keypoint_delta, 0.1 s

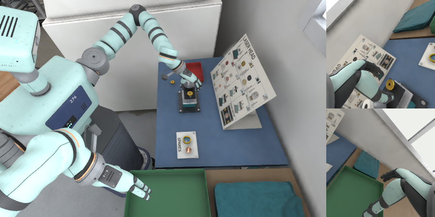R -134 450 83, 0 100 0, 91 0 -41, 81, tips 13 -10 103, 18 89 104, 3 90 105. L 60 615 533, 0 100 0, -96 0 28, 54, tips 13 -6 105, 18 -72 105, 3 -73 105. Base. Camera 801, -9 82 57, 99 11 0

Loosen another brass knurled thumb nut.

R500500500 L501504499503499499495499501t500497500i500503500m500503500
